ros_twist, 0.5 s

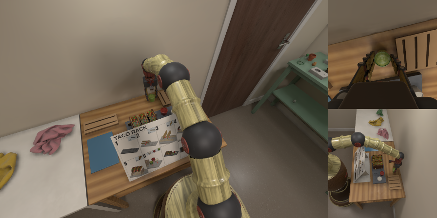R 789 70 50, 0 0 -100, -5 -100 0, 49. Base. Camera 55 174 887, 57 -15 -80, -26 -97 0

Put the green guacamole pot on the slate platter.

twist: {linear: {x: -0.001, y: 0.000, z: 0.067}, angular: {x: 0.00, y: 0.00, z: 0.00}}
gripper: {position: 0.044}
cmd_vel: {linear: {x: 0.000, y: 0.000}, angular: {z: 0.000}}
